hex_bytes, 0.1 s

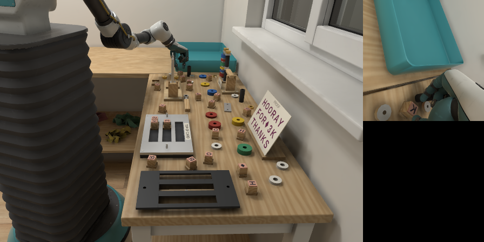R 3 419 1413, 17 97 -19, 74 0 68, 14, tips 15 26 124, 15 68 126, 6 43 74, -10 40 66, -21 39 60. Base. Camera 473, 1 46 89, 100 -2 0

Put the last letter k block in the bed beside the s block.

813802847800800800D95800800800800800800800800800800800800800800800800800800
